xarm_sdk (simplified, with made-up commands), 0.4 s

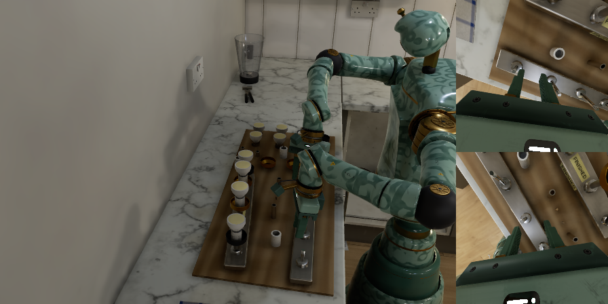R 391 201 1050, 8 27 -96, 95 -30 0, 47. L 390 416 1028, 12 2 -99, 20 -98 0, 32. Base. Camera 372 1376 1821, 18 -84 -51, -98 -20 -1
right.set_servo_cartesian([391.2, 201.1, 1049.6, 180.0, -16.2, 72.5])
right.set_gripper_position(367)
left.set_servo_cartesian([390.3, 416.0, 1028.0, 179.9, -7.0, 11.7])
left.set_gripper_position(245)
base.move(0.0, 0.0, 0.0)

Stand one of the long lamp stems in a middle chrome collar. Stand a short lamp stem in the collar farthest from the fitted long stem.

right.set_servo_cartesian([448.4, 125.2, 1070.5, 180.3, -14.9, 63.8])
right.set_gripper_position(251)
left.set_servo_cartesian([434.9, 327.5, 1032.7, 180.1, -3.5, 11.7])
